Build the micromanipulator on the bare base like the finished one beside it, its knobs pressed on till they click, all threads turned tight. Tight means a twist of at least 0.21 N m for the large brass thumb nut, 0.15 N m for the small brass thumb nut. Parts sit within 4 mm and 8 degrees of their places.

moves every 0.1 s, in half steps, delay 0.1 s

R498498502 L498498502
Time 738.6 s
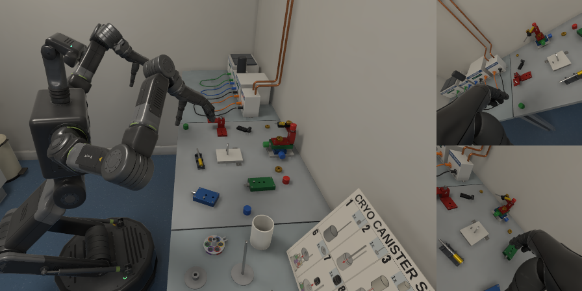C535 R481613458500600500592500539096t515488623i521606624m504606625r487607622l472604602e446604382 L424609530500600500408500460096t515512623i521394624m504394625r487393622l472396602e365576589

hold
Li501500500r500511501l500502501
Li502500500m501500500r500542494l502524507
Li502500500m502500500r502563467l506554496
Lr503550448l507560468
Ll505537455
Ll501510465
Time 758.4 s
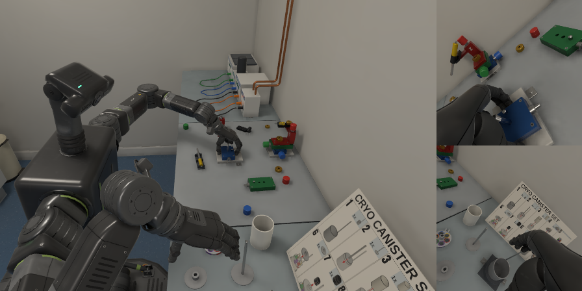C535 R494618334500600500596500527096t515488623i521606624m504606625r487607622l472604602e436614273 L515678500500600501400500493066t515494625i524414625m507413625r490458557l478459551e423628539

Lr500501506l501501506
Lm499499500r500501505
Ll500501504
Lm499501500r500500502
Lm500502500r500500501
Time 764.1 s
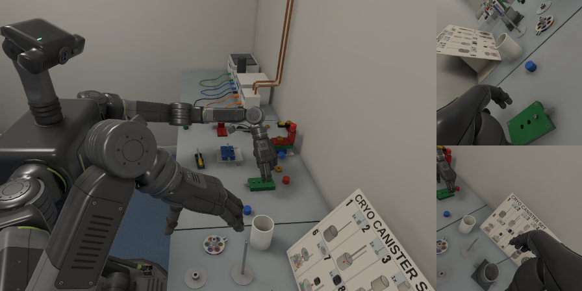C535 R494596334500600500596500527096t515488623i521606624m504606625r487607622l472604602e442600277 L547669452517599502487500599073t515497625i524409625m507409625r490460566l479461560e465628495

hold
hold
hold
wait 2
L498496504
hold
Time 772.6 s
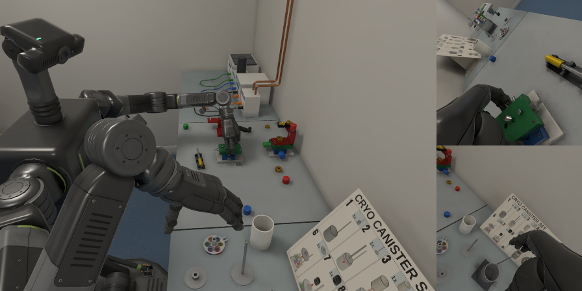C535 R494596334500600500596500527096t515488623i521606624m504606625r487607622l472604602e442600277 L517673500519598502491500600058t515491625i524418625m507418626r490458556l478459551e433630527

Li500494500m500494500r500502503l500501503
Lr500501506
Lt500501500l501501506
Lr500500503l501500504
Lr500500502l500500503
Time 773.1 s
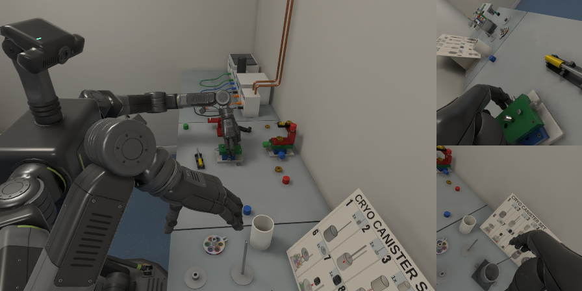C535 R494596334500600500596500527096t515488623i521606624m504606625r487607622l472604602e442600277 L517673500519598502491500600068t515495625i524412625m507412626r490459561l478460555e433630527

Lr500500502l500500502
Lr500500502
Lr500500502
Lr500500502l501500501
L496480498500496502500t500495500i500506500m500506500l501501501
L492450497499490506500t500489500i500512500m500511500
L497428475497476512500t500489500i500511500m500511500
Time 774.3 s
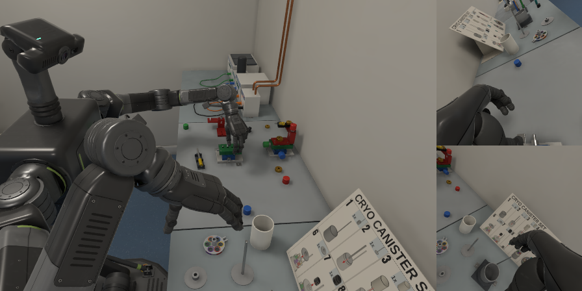C535 R494596334500600500596500527096t515488623i521606624m504606625r487607622l472604602e442600277 L519659478495600498452500588045t515484625i524424625m507425626r490460566l479461560e439626525

L523508370477440525500t500494499i500502500m500502499r500500499
L521510370475442523500t500501500i500499500m500498500r500500501
L521512372473442521500t500501500i500499500
L521512374472442519500e527528457
L519516373468442516500e523532456
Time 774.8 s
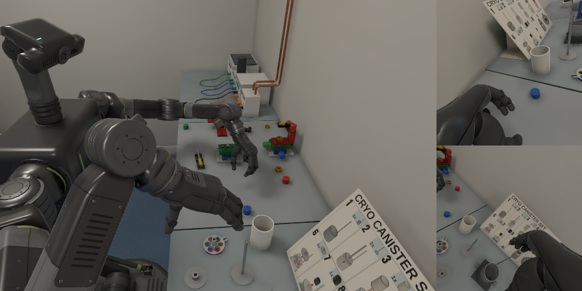C535 R494596334500600500596500527096t515488623i521606624m504606625r487607622l472604602e442600277 L525662445482594472415500553041t515481624i524425625m507425625r490460566l479461560e449633514

L519520375466442512500
L514534397471448509500
L508546432477460505500
L502544470486474502500
L497524492492488501500
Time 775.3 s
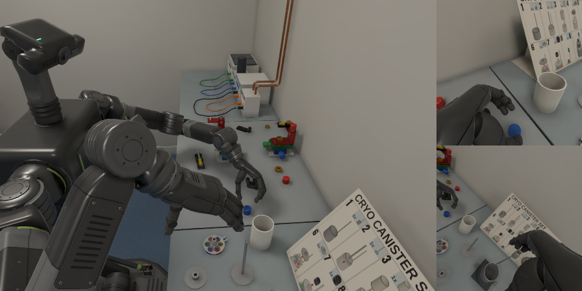C535 R494596334500600500596500527096t515488623i521606624m504606625r487607622l472604602e442600277 L530670418492583445401500514042t515481624i524425625m507424625r490460566l479461560e453643503

hold
hold
L500498502
L500502502
L498520504
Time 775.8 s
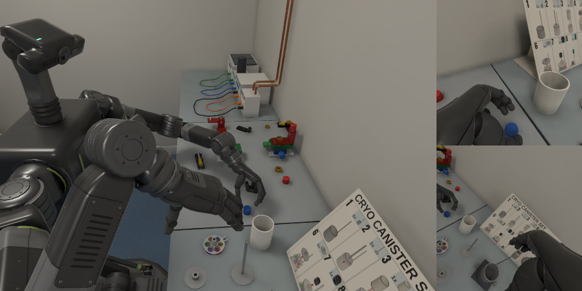C535 R494596334500600500596500527096t515488623i521606624m504606625r487607622l472604602e442600277 L530672418493582443401500511042t515481624i524425625m507424625r490460566l479461560e451646502

L497540506
L497546506
L498536504
L498518502
hold
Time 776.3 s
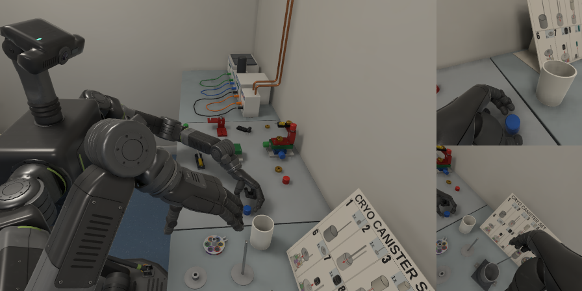C535 R494596334500600500596500527096t515488623i521606624m504606625r487607622l472604602e442600277 L529680418493582443401500511042t515481624i524425625m507424625r490460566l479461560e449649501

hold
L498498502t500497500i500503500m500502500
Lt500492500i500508500m500508500
Lt500488500i500512500m500511500
Lt500489500i500511500m500511500
Lt500499500i500501500m500501500
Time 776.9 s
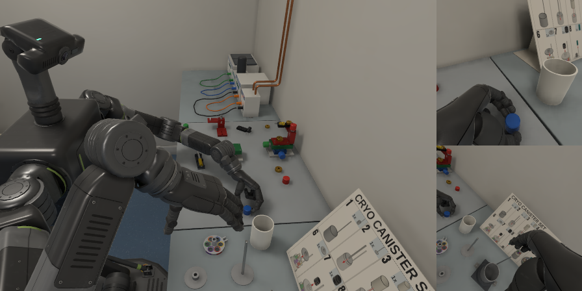C535 R494596334500600500596500527096t515488623i521606624m504606625r487607622l472604602e442600277 L530681418493582443401500511027t515474624i524433625m507432625r490460566l479461560e449649501

Lt501494498i499503499m500501499r500500498l500499499
Lt501486496i498506498m499503498r500500497l500500497
Lt502484495i498508497m499506497r500500497l501500497
Lt502483495i499511497m499509497r500500497l501500497
Li499511497r500500497
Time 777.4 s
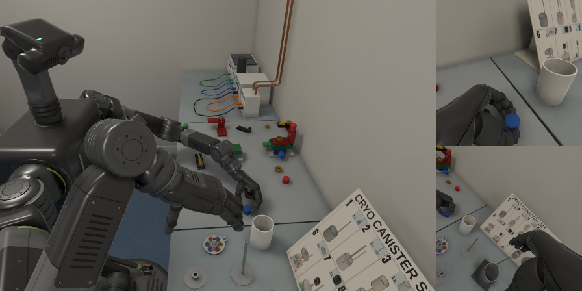C535 R494596334500600500596500527096t515488623i521606624m504606625r487607622l472604602e442600277 L530681418493582443401500511021t515471624i523435625m506434624r490460564l479461557e449649501

Lm500508498r500500497l500500498
Lr500500497l500500498
hold
Lr500499497l500499498
hold
hold
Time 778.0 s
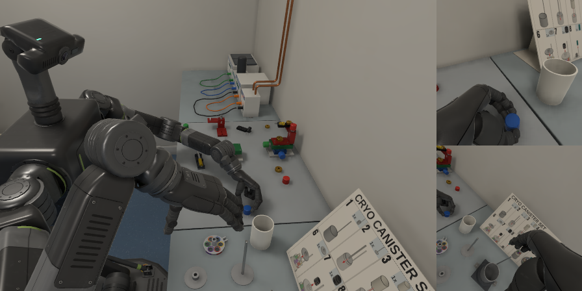C535 R494596334500600500596500527096t515488623i521606624m504606625r487607622l472604602e442600277 L530681418493582443401500511021t515471624i524435625m506435625r490460558l479460553e449649501

L500498504t501483495r500499499l500499499
hold
hold
Lr499499499l500499499
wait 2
L495476505512498499500
L494454513525496497500
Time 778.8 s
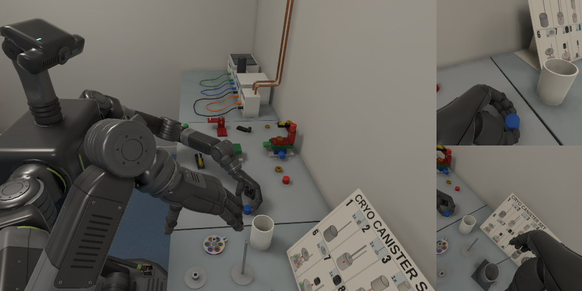C535 R494596334500600500596500527096t515488623i521606624m504606625r487607622l472604602e442600277 L530681419493582443401500511021t515471624i524436625m506435625r490458556l478458551e449649501

L488448537543494495500t502482494r500499499
L481466560555494494500
L477478578563492495500m500508497
L476488582565492498500e516452516
L476496584567492498500e517456510
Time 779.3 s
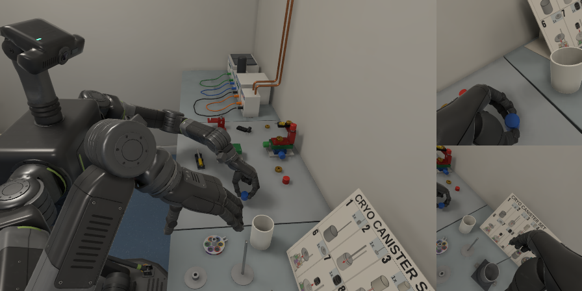C535 R494596334500600500596500527096t515488623i521606624m504606625r487607622l472604602e442600277 L527673430499597477400500506021t515471624i524435625m506435625r490457556l478458551e453640504

L478500582567492498500e516464504
L478504582566492500500e514472500
L476504584566494502500
L476506584566494502500
L478510584566492504500
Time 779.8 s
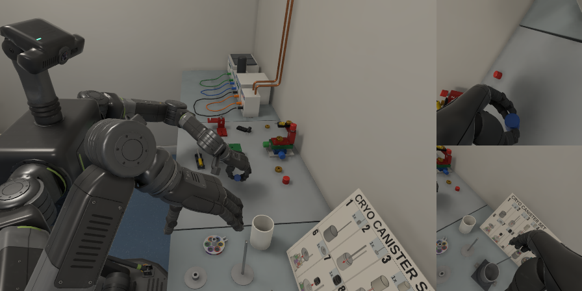C535 R494596334500600500596500527096t515488623i521606624m504606625r487607622l472604602e442600277 L522673451500596527400500499021t515471624i524435625m506435625r490457556l478458551e457631506

L479516580564492503500
L481522576562492503500
L485528563552494504500e507500489
L489528545538496502500
L493518525522498503500
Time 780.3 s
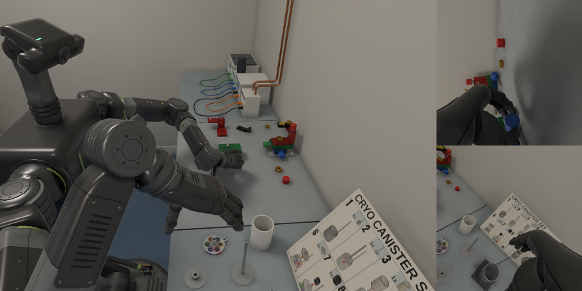C535 R494596334500600500596500527096t515488623i521606624m504606625r487607622l472604602e442600277 L517676474494565576400500492021t515471624i524435625m506435625r490457556l478458551e458630504

hold
hold
hold
L499498506502498500500
L499500510504496500500
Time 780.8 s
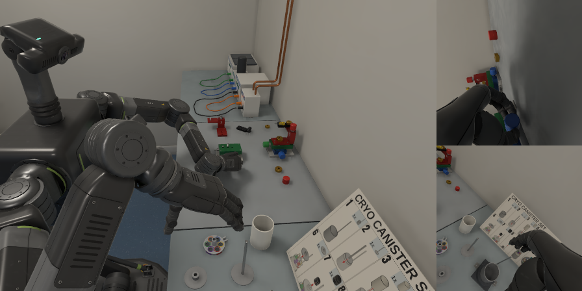C535 R494596334500600500596500527096t515488623i521606624m504606625r487607622l472604602e442600277 L516679477493557582400500491021t515471624i524435625m506435625r490457556l478458551e459631503

L499500512504496500500
L499500510
L499498512
L497498512
hold
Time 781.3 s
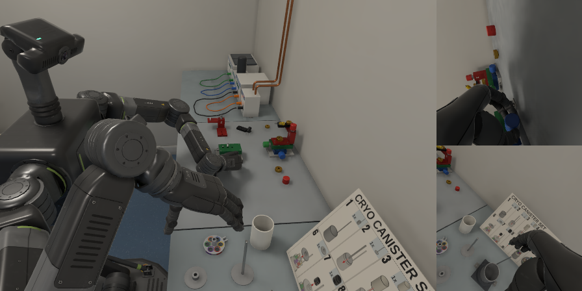C535 R494596334500600500596500527096t515488623i521606624m504606625r487607622l472604602e442600277 L516679480491555583401499489021t515471624i524435625m506435625r490457556l478458551e459631503

hold
hold
L499498506t502478493i498513496m500510496
L499498512t504466485i497519493m499516493r500500501
L498498518t505464483i497520492m499517492
L496498518t505462483i497521492m499518492
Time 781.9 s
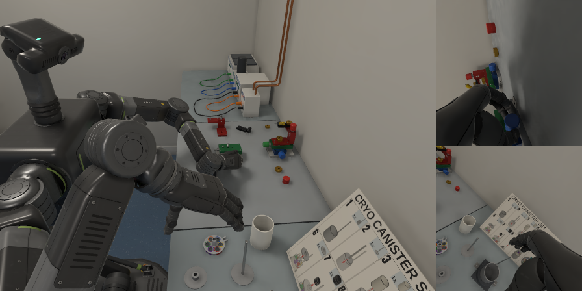C535 R494596334500600500596500527096t515488623i521606624m504606625r487607622l472604602e442600277 L516679482491555583401499489020t514470624i524436625m506435625r490457556l478458551e458630505

L496498518r500500499
L497500522i496521492m499519492
hold
hold
L497500510
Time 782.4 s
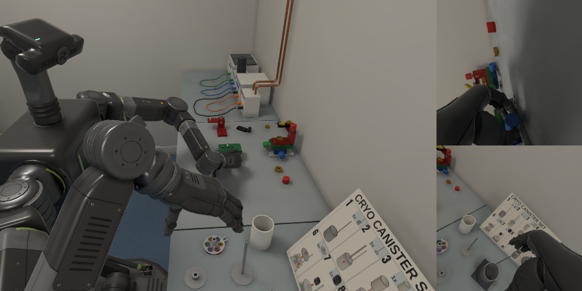C535 R494596333500600501596500527096t515488623i521606624m504606625r487607622l472604602e442600277 L516679482492555583400499490019t515470624i524436625m505436625r490457556l478458551e457630506

L498500502
L498500496
L499498494500498500500
hold
hold
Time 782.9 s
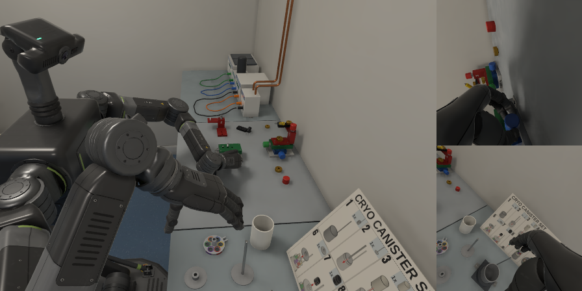C535 R494596334500600500596500527096t515488623i521606624m504606625r487607622l472604602e443600277 L516679482491555583401499489019t514470624i524436625m505435625r490457556l478458551e457631505

hold
L498498498
hold
Lt503480493i498511496m501510496
Lt501500500i500500501m500501500
Lt500501500i500499500m500499500
Lt500501500i500499500m499498500
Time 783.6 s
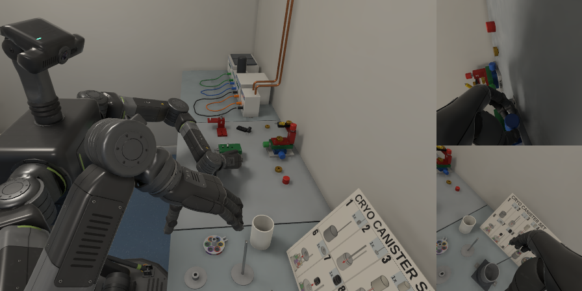C535 R494596334500600500596500527096t515488623i521606624m504606625r487607622l472604602e442600277 L516679482490555583401499489022t514472624i524435626m505435626r490457556l478458551e458631505

Lt500501499i500498499m500498499
Lt500502500i500498500m500498500
Lt501508500i500493500m500493500r500500503l500501503
Lt501506500i500494500m501494500r500501503
Lt501504500m501497500r500502507l501502506
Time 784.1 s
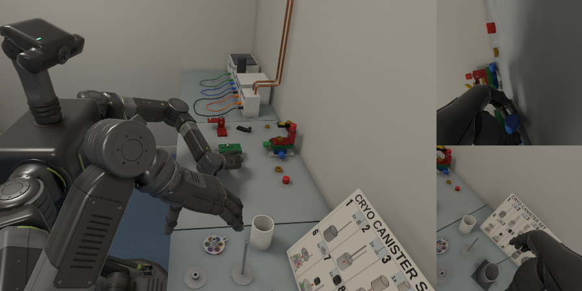C535 R494596334500600500596500527096t515488623i521606624m504606625r487607622l472604602e442600277 L516679481490555583401499489034t514477624i524429626m505429625r490458557l478459552e458631504

Lr500501504l501501503
Lr500500504l500500503
Lr500500502l500500502
Lr500500502
Lr500500502
Ll501500501
L498494498t500502500i500498500m500497500r500501501
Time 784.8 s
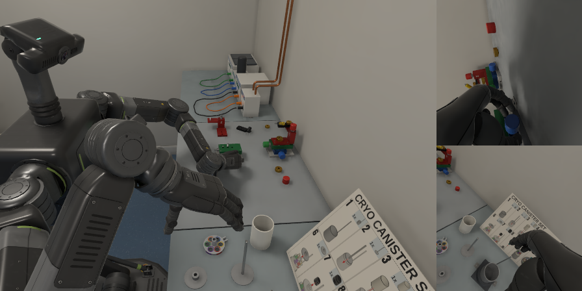C535 R494596334500600500596500527096t515488623i521606624m504606625r487607622l472604602e442600277 L516679481490555583401499489038t515480624i524427625m506427625r490459565l478460558e458631504

L500476482498498500500r500501501
L502452468496498500500l500501501
L491420489492494497500e509464507
L472404531490492497500e491440541
L451416575488490497500e459440578
